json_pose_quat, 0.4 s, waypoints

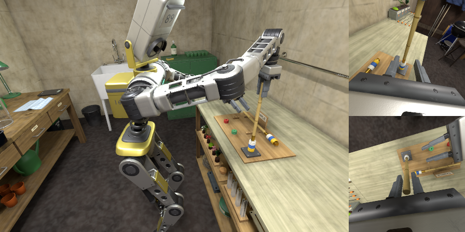R 525 -52 331, 0 0 -100, -17 99 0, 24. L 485 31 215, 38 -82 -42, -91 -42 0, 40. Base. Camera 225 -748 627, -9 87 -49, 100 6 -7
{"right": {"position": [0.525, -0.052, 0.331], "rotation": [0.000, 0.086, -0.996, -0.002], "gripper": 0.024}, "left": {"position": [0.485, 0.031, 0.215], "rotation": [0.290, 0.711, -0.452, 0.454], "gripper": 0.040}, "base": [0.000, 0.000, 0.000]}

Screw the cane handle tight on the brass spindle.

{"right": {"rotation": [0.000, 0.140, -0.990, -0.002], "gripper": 0.001}, "left": {"position": [0.485, 0.030, 0.214], "rotation": [0.290, 0.714, -0.449, 0.453]}}
